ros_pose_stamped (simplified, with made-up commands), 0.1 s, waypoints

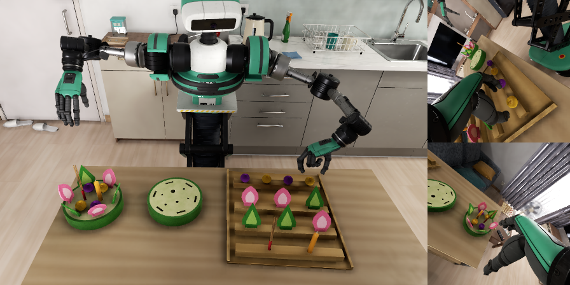R 396 -430 1096, 0 0 -100, 100 0 0, 96, tips 15 -12 123, 21 106 124, 4 106 125, -13 107 122, -28 104 102. L 475 380 924, 21 -4 -98, 18 98 0, 56, tips 15 -11 124, 24 -82 126, 6 -82 125, -10 -40 66, -21 -39 60. Base. Camera 1265 -19 1630, -80 4 -60, 2 100 3
right_pose: {position: {x: 0.3957, y: -0.4299, z: 1.0962}, orientation: {x: -0.707, y: -0.707, z: 0.000, w: 0.001}}
right_gripper: {position: 0.0960}
right_thumb: {thumb_x: 0.0149, thumb_y: -0.0120, thumb_z: 0.1231}
right_index: {index_x: 0.0211, index_y: 0.1056, index_z: 0.1242}
right_middle: {middle_x: 0.0039, middle_y: 0.1063, middle_z: 0.1253}
right_ring: {ring_x: -0.0125, ring_y: 0.1067, ring_z: 0.1216}
right_little: {little_x: -0.0281, little_y: 0.1044, little_z: 0.1022}
left_pose: {position: {x: 0.4746, y: 0.3802, z: 0.9241}, orientation: {x: 0.090, y: 0.990, z: -0.012, w: 0.105}}
left_gripper: {position: 0.0560}
left_thumb: {thumb_x: 0.0151, thumb_y: -0.0115, thumb_z: 0.1243}
left_index: {index_x: 0.0237, index_y: -0.0825, index_z: 0.1256}
left_middle: {middle_x: 0.0059, middle_y: -0.0824, middle_z: 0.1253}
left_ring: {ring_x: -0.0102, ring_y: -0.0402, ring_z: 0.0664}
left_little: {little_x: -0.0213, little_y: -0.0390, little_z: 0.0600}
base: {forward: 0.0000, left: 0.0000, turn_left: 0.000}

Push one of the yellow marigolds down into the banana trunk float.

right_pose: {position: {x: 0.3928, y: -0.4382, z: 1.0929}, orientation: {x: -0.707, y: -0.707, z: 0.000, w: 0.001}}
left_pose: {position: {x: 0.4751, y: 0.3807, z: 0.9076}, orientation: {x: 0.088, y: 0.990, z: -0.010, w: 0.105}}
left_gripper: {position: 0.0559}
left_thumb: {thumb_x: 0.0151, thumb_y: -0.0113, thumb_z: 0.1243}
left_middle: {middle_x: 0.0059, middle_y: -0.0818, middle_z: 0.1253}
left_ring: {ring_x: -0.0103, ring_y: -0.0403, ring_z: 0.0659}
left_little: {little_x: -0.0210, little_y: -0.0390, little_z: 0.0601}
base: {forward: 0.0006, left: 0.0000, turn_left: 0.000}
